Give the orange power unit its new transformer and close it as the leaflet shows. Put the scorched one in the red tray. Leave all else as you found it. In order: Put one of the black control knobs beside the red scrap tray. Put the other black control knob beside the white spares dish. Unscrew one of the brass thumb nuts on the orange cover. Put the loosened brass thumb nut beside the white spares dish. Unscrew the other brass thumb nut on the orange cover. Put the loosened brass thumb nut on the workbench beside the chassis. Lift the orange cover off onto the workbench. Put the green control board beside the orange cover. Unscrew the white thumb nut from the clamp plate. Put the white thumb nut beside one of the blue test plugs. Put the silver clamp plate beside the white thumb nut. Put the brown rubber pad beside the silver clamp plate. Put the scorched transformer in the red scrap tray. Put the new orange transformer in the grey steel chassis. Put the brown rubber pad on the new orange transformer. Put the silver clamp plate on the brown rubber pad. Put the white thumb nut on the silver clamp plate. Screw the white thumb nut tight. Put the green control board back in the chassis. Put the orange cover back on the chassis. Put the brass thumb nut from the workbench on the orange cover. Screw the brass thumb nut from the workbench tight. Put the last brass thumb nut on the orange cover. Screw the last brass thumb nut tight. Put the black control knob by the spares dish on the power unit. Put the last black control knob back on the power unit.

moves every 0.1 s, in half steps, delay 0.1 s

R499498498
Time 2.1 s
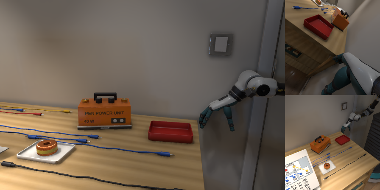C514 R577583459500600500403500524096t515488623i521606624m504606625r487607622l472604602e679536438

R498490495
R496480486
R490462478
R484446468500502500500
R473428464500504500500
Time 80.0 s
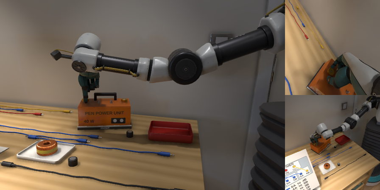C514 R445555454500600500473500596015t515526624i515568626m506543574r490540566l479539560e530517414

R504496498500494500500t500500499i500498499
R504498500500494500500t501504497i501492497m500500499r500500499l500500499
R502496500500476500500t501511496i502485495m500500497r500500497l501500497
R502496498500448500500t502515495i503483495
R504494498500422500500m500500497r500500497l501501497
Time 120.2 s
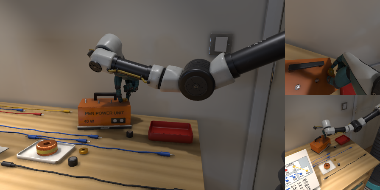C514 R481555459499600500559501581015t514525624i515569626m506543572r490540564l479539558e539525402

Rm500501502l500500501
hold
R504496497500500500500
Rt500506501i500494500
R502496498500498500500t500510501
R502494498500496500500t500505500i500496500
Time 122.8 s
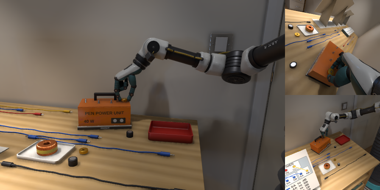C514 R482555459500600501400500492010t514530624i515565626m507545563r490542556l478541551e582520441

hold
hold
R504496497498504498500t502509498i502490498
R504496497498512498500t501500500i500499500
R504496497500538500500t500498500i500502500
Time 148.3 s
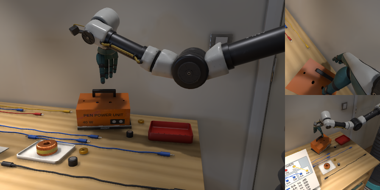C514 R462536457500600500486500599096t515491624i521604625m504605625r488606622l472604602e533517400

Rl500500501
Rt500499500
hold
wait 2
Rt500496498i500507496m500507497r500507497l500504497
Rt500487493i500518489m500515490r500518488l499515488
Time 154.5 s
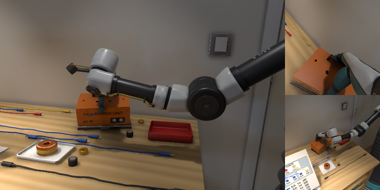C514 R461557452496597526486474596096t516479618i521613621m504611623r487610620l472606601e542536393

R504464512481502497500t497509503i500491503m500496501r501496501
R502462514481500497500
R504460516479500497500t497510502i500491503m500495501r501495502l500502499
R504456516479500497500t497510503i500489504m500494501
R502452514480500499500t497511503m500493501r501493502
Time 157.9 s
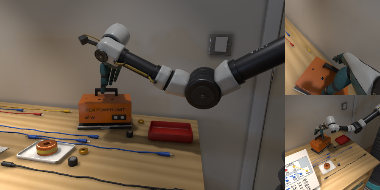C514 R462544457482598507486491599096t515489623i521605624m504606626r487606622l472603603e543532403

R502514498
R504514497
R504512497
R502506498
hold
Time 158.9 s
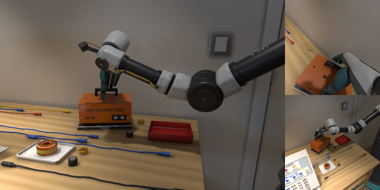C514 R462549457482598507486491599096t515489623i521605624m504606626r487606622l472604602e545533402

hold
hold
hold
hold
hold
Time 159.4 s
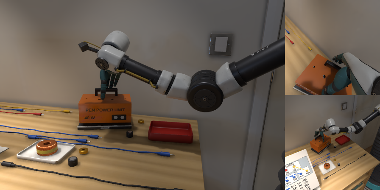C514 R462549457482598507486491599096t515489623i521605624m504606626r487606622l472604602e545533402

hold
hold
hold
hold
hold
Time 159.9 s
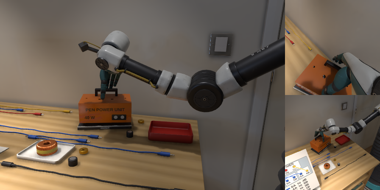C514 R462549457482598507486491599096t515489623i521605624m504606626r487606622l472604602e545533402

hold
hold
hold
hold
hold
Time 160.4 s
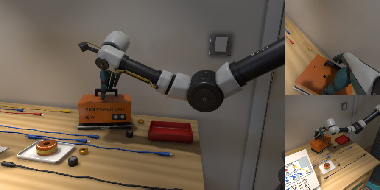C514 R462549457482598507486491599096t515489623i521605624m504606626r487606622l472604602e545533402

hold
hold
hold
hold
hold
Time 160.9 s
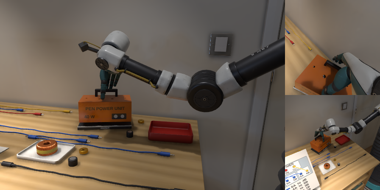C514 R462549457482598507486491599096t515489623i521605624m504606626r487606622l472604602e545533402

R503486506497500494500
R504474514494502489500
R503460524494502483500
R504456526493502479500
R505458523493502479500
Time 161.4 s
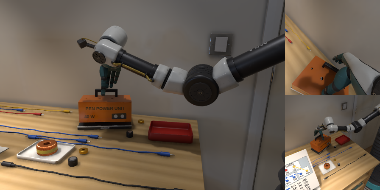C514 R462546459488599504487495599096t515489623i521605624m504606626r487606622l472604602e541528403

R505464518494504483500
R505478509497502490500
R505486503
R504496499
hold
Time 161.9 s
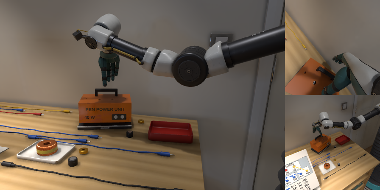C514 R463539464500600499488501599096t515489623i521605624m504606626r487606622l472604602e534516403

hold
hold
hold
Rl500497502
Rr500498500
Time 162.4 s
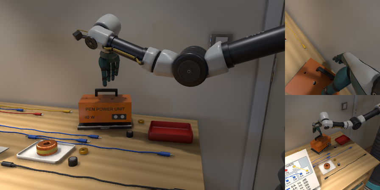C514 R463539464500600500488500599096t515489623i521605624m504606626r487606622l472604602e534516403

Rt500499500i501500500r500479500l501491504
Ri502501500m501501500r501448486l503465504
Rm502501500r502439456l506442484
Ri502500500r502461448l505450458
Rr501488463l502475457
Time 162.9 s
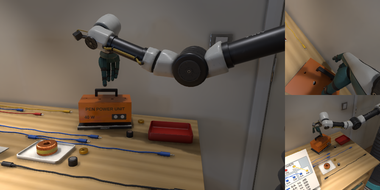C514 R463539464500600500488500599096t515487623i523606624m505606626r489552604l476563605e534516403

hold
Rr500500495l501500494
Rl501500498
Rl501500498
hold
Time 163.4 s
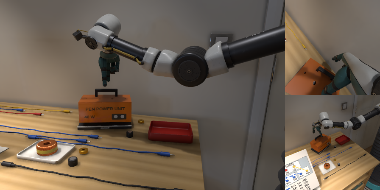C514 R463539464500600500488500599096t515488623i524604625m506606626r490540566l479538563e534516403

Rt500512501i500488500m500488499l500501498
hold
Rt500513501i500489500m500489500
Rt500512500i500489500m500488500
Rt500512500i500488500m500488500
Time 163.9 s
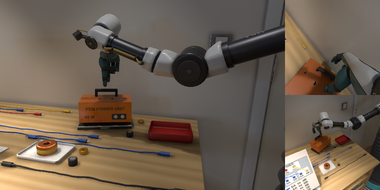C514 R463539464500600500488500599078t515500624i524591625m506595625r490540566l478539560e534516403

Rt500511500i500489500m500488500
Rt500511500i500488500m500488500
Rt500510500i500488500m500488500
Rt500509500i500494500m500489500
Rt500508500i500495500m500495500
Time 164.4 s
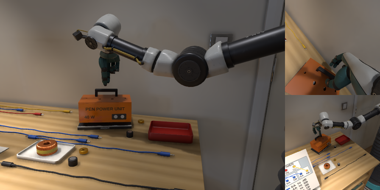C514 R463539464500600500488500599041t515518625i524572626m506575625r490540566l478539560e534516403

Rt500503500m500496500
Rt500504500
Rt500506499i499496499m500496499l501500499
Rt500501500i500499500m500499500l501500500
Rt500499500i500501500
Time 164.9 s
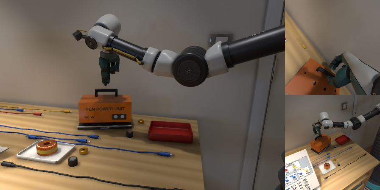C514 R463539464500600500488500599025t515526624i524566625m506567625r490540566l478539560e534516403

Rt500499500
Rm500501500
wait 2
R504510499
R504524499
R504532499
R502526500
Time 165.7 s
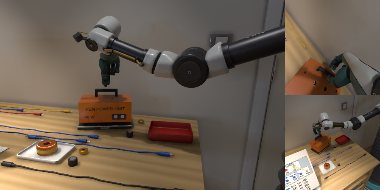C514 R463542464500600500488500599026t515527624i524567625m506567625r490540566l479539560e535517403

R502520498
R504516497
R504508497
hold
hold
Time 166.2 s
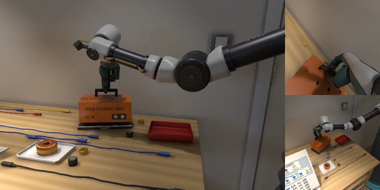C514 R463548464500600500488500599026t515527624i524567625m506567625r490540566l479539560e536520403

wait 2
Rt500504500i500495500m500495500
hold
Rt500504500i500495500m500495500
Rt500504500i500494500m500495500
Ri500495500m500495500
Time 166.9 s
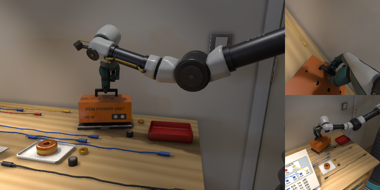C514 R463548464500600500488500599016t515531624i524562626m506562625r490540566l479539560e536519403

Rt500504500i500494500m500495500
Rt500501500i500498500m500499500
Rt501517494i498491496m499493496r500501499l500501498
Rt504534484i496483492m499485491r500500497l500500497
Rt506543475i496478489m499480488l501500497
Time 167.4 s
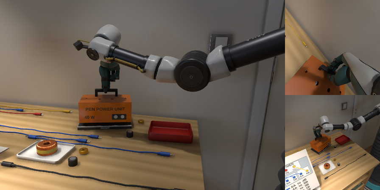C514 R463548464500600500488500599009t515534624i524558625m506558625r490540565l479539559e536519403

Ri496478489r500500497l501500497
Ri497476489m499479489r500500497
Rl501500498
Rr500501497l500500498
hold
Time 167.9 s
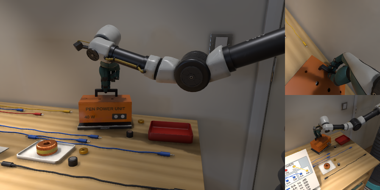C514 R463548464500600500488500599007t515535624i525557626m506558625r490540561l479539555e536520403

Ri494477489m499479488r500501497l500501498
hold
R504494497
Ri497476488r500501499l500501499
hold
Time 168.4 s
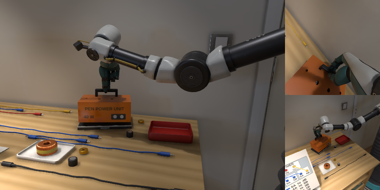C514 R463548464500600500488500599007t515535624i522558626m506557625r490541557l479540552e536520403

hold
R504486497r500501499l500501499
R504478497
R504474497
R504474497
R504474497
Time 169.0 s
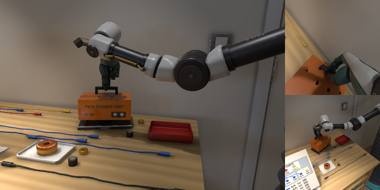C514 R463545464500600500488500599007t515535624i523558626m506557625r490542556l478542551e536519403

R502474498
hold
hold
R504494497
hold
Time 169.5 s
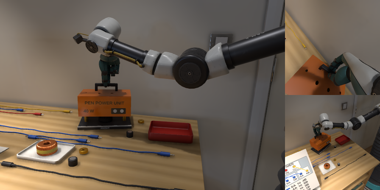C514 R463542464500600500488500599007t515535624i523558626m506557625r490542556l478542551e535517403

hold
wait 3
R504486497t505541476r499501500
R504476497
R504462497
R503456495
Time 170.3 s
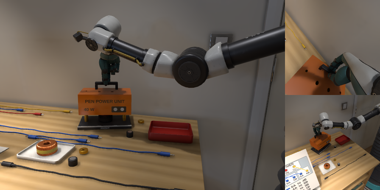C514 R463540464500600500488500599007t515535624i522558626m506557625r490543556l478542551e535517403

R501452496
R502452498
R502452498
R505452495500498500500
R510460484500488500500
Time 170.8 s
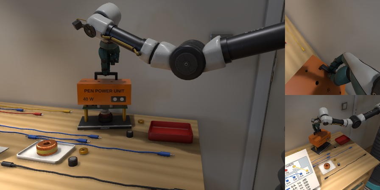C514 R463530464500600500488500599007t515535624i523558626m506557625r489543556l478542551e532512403

R518470469500476500500
R525482450500462500500
R533488433500452500500
R537490422500442500500
R543492415500436498500
